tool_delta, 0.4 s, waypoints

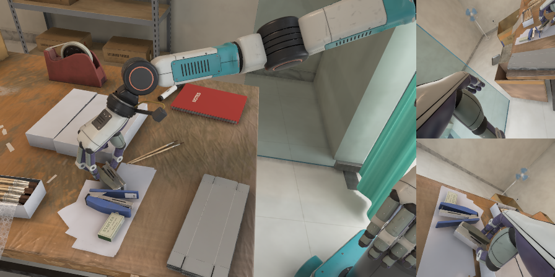R -192 498 475, -4 100 -3, -74 -5 -67, 27, tips 16 27 120, 23 70 123, 6 67 121, -8 30 75, -17 31 66. L 293 357 258, 0 100 0, 80 0 60, 93, tips 15 10 122, 21 -103 119, 4 -105 123, -13 -106 119, -28 -101 98. Camera 525, 5 64 77, 100 -8 0

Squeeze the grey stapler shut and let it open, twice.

R517464492464502500484t503530488i497479495m499482494r500498494l501499494 L500501500500500500500
